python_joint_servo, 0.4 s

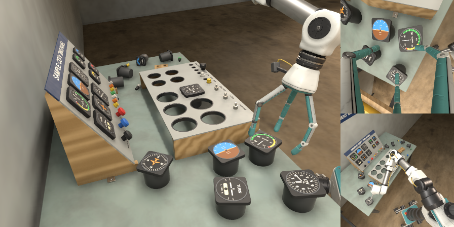R joints 26 80 -60 129 41 -76 -54, 415 -451 930, 19 -26 -95, -32 89 -31, 117, tips 0 -64 200, 56 33 200, -56 32 200. Torso joints 510. Base. Camera 1049 -498 1392, -79 -31 -53, -32 94 -8
arm.servo_j([0.446, 1.395, -1.050, 2.249, 0.711, -1.333, -0.940])
arm.gripper.move(0.117)
arm.move_thumb(0.000, -0.064, 0.200)
arm.move_index(0.056, 0.033, 0.200)
arm.move_middle(-0.056, 0.032, 0.200)
torso.move(0.510)
base.move(0.000, 0.000, 0.000)

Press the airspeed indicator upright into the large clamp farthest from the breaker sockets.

arm.servo_j([0.445, 1.543, -1.006, 2.130, 1.198, -1.121, -1.169])
arm.move_index(0.057, 0.033, 0.200)
arm.move_middle(-0.056, 0.033, 0.200)
